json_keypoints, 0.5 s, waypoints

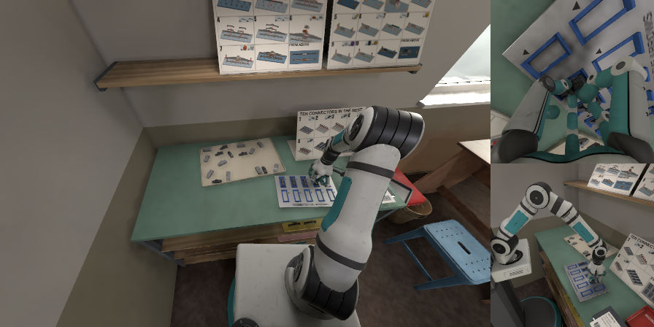R 544 -202 33, -5 4 -100, -4 100 4, 12, tips 0 -15 146, 25 -8 108, 7 11 147, -8 11 146, -25 -9 108. Base. Camera 20 186 794, 64 1 -77, 1 -100 0
{"arm": {"points": [550.4, -207.0, 152.5, 544.6, -218.5, 32.1, 543.2, -186.5, 33.4], "thumb": [0.0, -14.8, 146.2], "index": [25.3, -8.1, 108.2], "middle": [7.1, 11.5, 147.1], "ring": [-7.8, 11.3, 145.9], "little": [-25.4, -8.7, 108.3]}, "base": [0.0, 0.0, 0.000]}

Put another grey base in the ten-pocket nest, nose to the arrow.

{"arm": {"points": [550.3, -206.9, 150.5, 545.0, -226.6, 29.8, 542.9, -178.3, 31.7], "thumb": [0.0, -26.7, 145.0], "index": [25.4, -8.1, 108.1], "middle": [12.1, 18.5, 147.1], "ring": [-12.7, 18.4, 145.9], "little": [-25.6, -8.5, 109.0]}, "base": [0.0, -0.1, 0.000]}
